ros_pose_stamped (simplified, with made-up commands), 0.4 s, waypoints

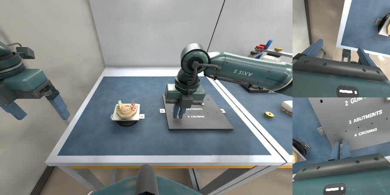R 389 -117 35, 0 1 -100, -7 -100 -1, 9. L 311 277 124, 0 0 -100, 0 -100 0, 110. Base. Head 0 40. Camera 114 0 347, 77 0 -64, 0 -100 0
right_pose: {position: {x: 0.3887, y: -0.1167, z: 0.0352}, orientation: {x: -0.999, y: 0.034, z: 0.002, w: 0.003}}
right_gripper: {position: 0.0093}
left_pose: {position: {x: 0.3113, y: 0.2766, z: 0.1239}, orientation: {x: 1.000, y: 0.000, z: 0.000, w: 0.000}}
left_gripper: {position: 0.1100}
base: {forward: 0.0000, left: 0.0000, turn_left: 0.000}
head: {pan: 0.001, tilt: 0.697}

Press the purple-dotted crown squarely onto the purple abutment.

right_pose: {position: {x: 0.3977, y: -0.0667, z: 0.0811}, orientation: {x: -0.998, y: 0.066, z: 0.006, w: 0.003}}
right_gripper: {position: 0.0000}
left_pose: {position: {x: 0.3111, y: 0.2768, z: 0.1239}, orientation: {x: 1.000, y: 0.000, z: 0.000, w: 0.000}}
base: {forward: -0.0001, left: -0.0001, turn_left: 0.000}
